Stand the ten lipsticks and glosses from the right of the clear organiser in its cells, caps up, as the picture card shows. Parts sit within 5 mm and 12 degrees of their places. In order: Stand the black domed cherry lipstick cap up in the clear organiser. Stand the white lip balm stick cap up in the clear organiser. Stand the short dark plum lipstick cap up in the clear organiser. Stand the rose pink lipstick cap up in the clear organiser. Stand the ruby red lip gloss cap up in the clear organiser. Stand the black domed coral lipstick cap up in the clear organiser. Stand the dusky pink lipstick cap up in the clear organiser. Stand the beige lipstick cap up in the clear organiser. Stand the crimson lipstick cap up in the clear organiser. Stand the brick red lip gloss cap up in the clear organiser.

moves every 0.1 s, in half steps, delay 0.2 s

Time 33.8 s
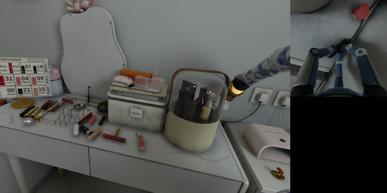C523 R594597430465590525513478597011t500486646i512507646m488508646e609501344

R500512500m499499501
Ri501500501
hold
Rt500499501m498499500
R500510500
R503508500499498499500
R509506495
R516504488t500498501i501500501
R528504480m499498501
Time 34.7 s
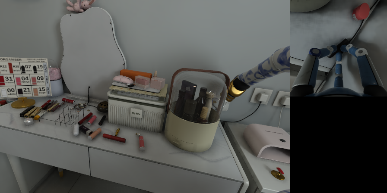C523 R595597429465590525512478597013t500486646i513508647m487508646e609501343

R533504477t500498501
R528504480i498498500
R520504487m500497500
Rt500501500i497498499
R504504496t500499500i498498498m498498499
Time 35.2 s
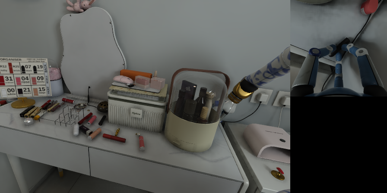C523 R601597425465590525512478597016t500484648i515509648m487508648e614497341

Rt500493499i503501498m493501499
Rt500492499i504502498m492502499
R501502499t500492499m492503499
Rt500498500i504502500m497503500
Rt500501500i502501500m500502500
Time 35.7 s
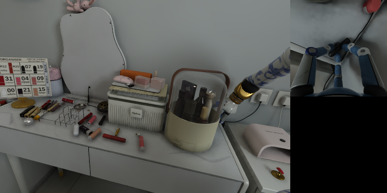C523 R602598425465590525512478597027t500476647i518510646m480509646e614497341

R500498500t500503500i500501500m502501500
R500492500m502500500
R500482500500502500500
R500470500496504498500
R501464501492510497500
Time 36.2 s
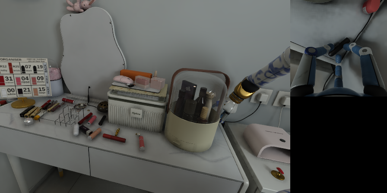C523 R602595425466591525513479597027t500478647i519511646m481511646e614495341

R498468504482524489500
R500474508472538482500
R498484510468548477500
R498490510468552475500t500496500i503501500m497502500
R497494506475542476500t500494500i505502500m495503500
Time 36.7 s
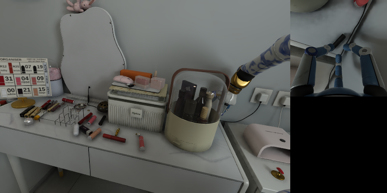C523 R602588426481597514537494593027t500478647i519511646m481511646e602496343

R497498503485526484500
R499500501495514491500
R499500501
hold
hold
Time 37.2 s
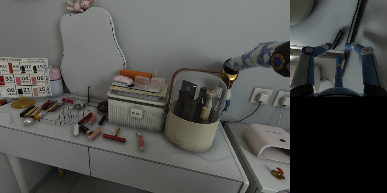C523 R602588426496600504558499582038t500473647i524513646m476514646e596505345

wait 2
R500506500499498501500
R500516500
R499528501500496500500
R497534500500494500500
R497536500
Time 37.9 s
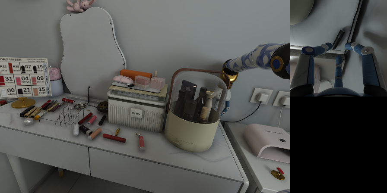C523 R602591426495600503556500583038t500473647i524513646m476514646e596509346

R499536501500498500500
R499530501500498500500
R500526500
R500516500
R500512497
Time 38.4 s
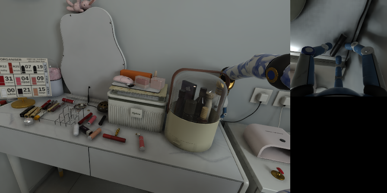C523 R602600427496600503554500584038t500473647i524513646m477513646e597516347

hold
R500512500m499500502
hold
hold
R499510499m498501502
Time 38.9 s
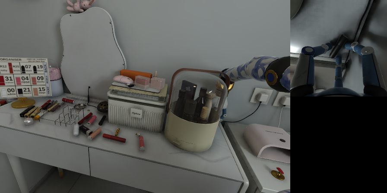C523 R602600426496600503554500584038t500473646i524513646m477514645e597516347

R499508499t500499501
R500506500m497501503
R500502500
R499502499
R499502499t500504500i498499501m501499501
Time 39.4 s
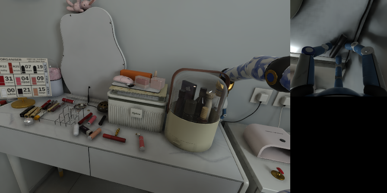C523 R602600426496600503554500584038t500472647i524513646m477513646e597516347

Rt500506500i496498501m505497500
Rt500507499i496498500
Rt500506499i495497499m506496499
Rt500506500i495497500m506497500
Rt500505500m505497500
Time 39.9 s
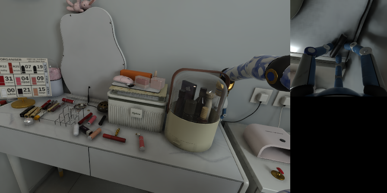C523 R602600426496600503554500584028t500479647i520511647m481511647e597515347

Rt500501499i499500499m502499499
Rt500504497i496497497m506496497
R500502500t500506497i494496496m507495496
R500494500
R500482500i496496498m504496498
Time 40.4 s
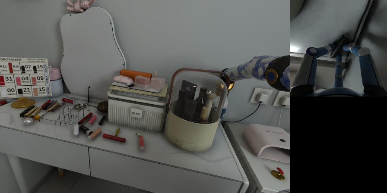C523 R602600426496600503554500584023t500480646i517511646m484510646e597515347

R500462497500502500500i498496499m502496498
R500442494500504500500i499496499
R499422487499508499500
R498404480497512500500
R500394473497514500500i500496499m500496499
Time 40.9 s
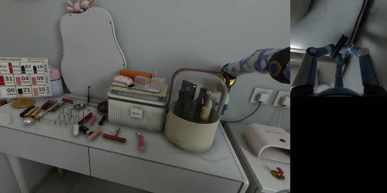C523 R602590425496600503556500583019t500480647i514509645m486509645e595504345

R501388472497516497500e481420471
R501384472497516497500e481430471
R500386470496516498500e488438470
R500386470496518498500t500507497i501497500m500495500
R500386473496518498500
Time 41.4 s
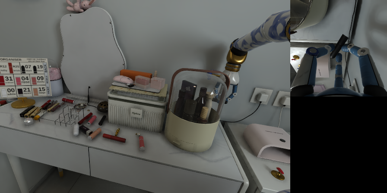C523 R601557418497600502568500573019t500480647i515509645m486509645e591482337

R498386472496516498500
R498388472497516497500
R500392473497516497500
R501398475497516500500
R502424482497512500500
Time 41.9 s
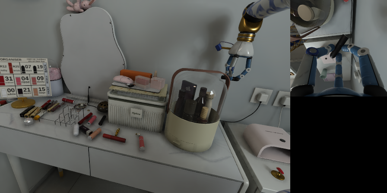C523 R601526410499600501579500562020t500480647i515509645m486509646e591470329

R500452489499508499500
R499478496
hold
R501500499
hold
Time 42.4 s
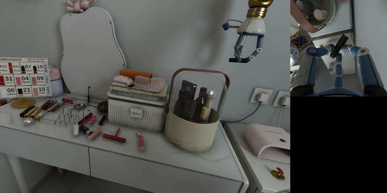C523 R601514407500600500582500557020t500480647i515509645m486509646e592468328

hold
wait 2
B499503499
B499506497
B499507496
B498509496
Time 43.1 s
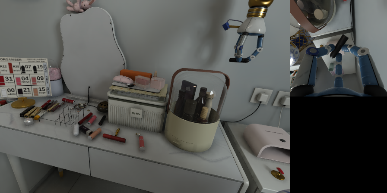C523 R601514406500600500583500556020t500480647i515509645m486509646e591468327

B497512495
B497514494
B496516493
B496518492
B495520491
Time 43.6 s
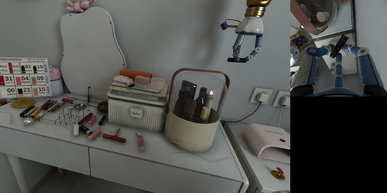C523 R597514405500600500584500555020t500480647i515509645m486509646e586468326

B495522490
B495524489
B494526488
B494528488
B493530487
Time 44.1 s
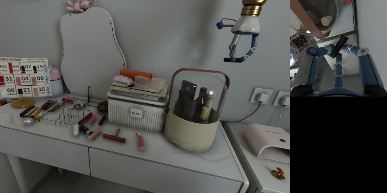C523 R591514402500600500586500551020t500480647i515509645m486509646e576468324

B493532486
B493533485
B492534484
B492536484
B492538483
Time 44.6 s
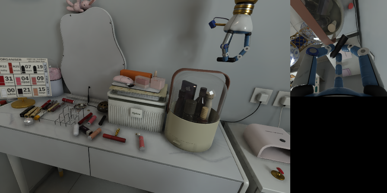C523 R583514399500600500588500547020t500480647i515509645m486509646e563468321

B491539482
B491542481
B491542482
R499500501 B491543481
B490545480
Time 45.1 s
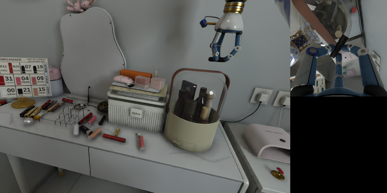C523 R571514395500600500591500541020t500480647i515509645m486509646e545468319

B490545480
B490547479
B490547479
B489548478
B489550478
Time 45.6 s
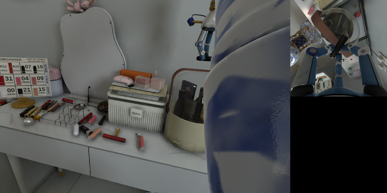C523 R556514392500600500595500533020t500480647i515509645m486509646e525468319

B490550478
B490551477
B489551477
B489551477
B489552477
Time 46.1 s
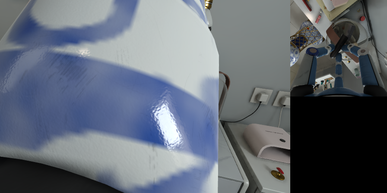C523 R542514391500600500597500525020t500480647i515509645m486509646e504468320

B489552477
B489551477
B489551477
B489551477
B489552477
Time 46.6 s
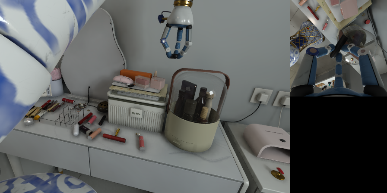C523 R526514390500600500599500516020t500480647i515509645m486509646e482468323

B489551477
B489550477
B489550478
B489550478
B490549478
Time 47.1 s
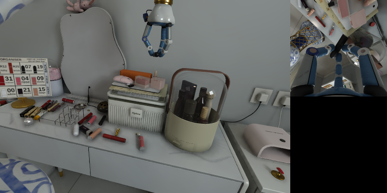C523 R510514390500600500600500507020t500480647i515509645m486509646e460468327

B490549478
B490548479
B490546480
B490545480
B490545480
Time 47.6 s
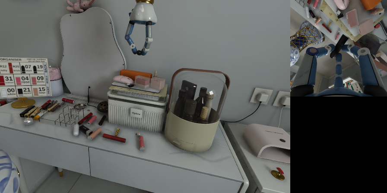C523 R495514392500600500600500499020t500480647i515509645m486509646e440468334

B490544480
B491542481
B491541482
B491540482
B492538483
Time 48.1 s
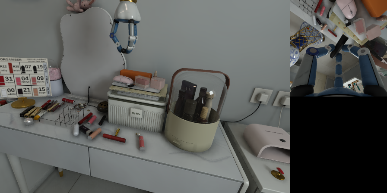C523 R481514395500600500600500491020t500480647i515509645m486509646e423468341

B492536484
B492535484
B493533485
B493532486
B493530487
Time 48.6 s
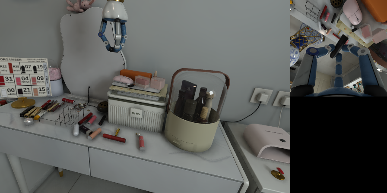C523 R470514399500600500599500484020t500480647i515509645m486509646e409468348

B494528487
B494526488
B495524490
B495522490
B495520490
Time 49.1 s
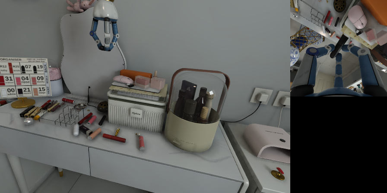C523 R462514401500600500598500480020t500480647i515509645m486509646e399468354

B496518492
B497516493
B497514494
B497512495
B497510495
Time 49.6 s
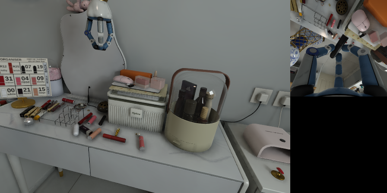C523 R458514403500600500597500477020t500480647i515509645m486509646e392468358

B498508496
B499505498
B500503499
hold
hold
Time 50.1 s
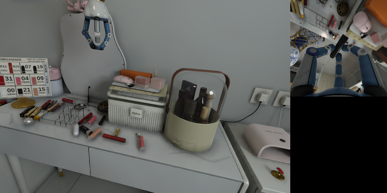C523 R455514404500600500597500475020t500480647i515509645m486509646e390468359

hold
hold
R500506500
R500518500e500518500
R500530500e501536499
R500532500e501540499
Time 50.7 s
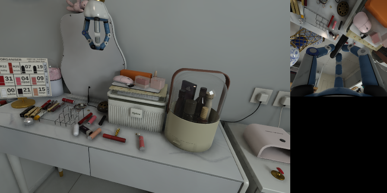C523 R455516404500600500597500475020t500480647i515509645m486509646e390469359

R500522500e500526500
R499510499e500510500
hold
hold
hold
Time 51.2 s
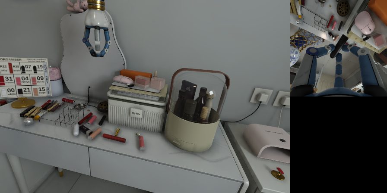C523 R455521404500600500597500475020t500480647i515509645m486509646e390475359

R500516492
R501538483
R501564469501498499500
R503588456
R502600449503498500500
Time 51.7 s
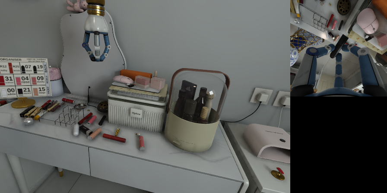C523 R456532399500600501597500476020t500480647i515509645m486509646e387471357

R502606449503498500500
R501606448503498497500
R501606448503498497500
R501606448501498499500
R502606449501498499500
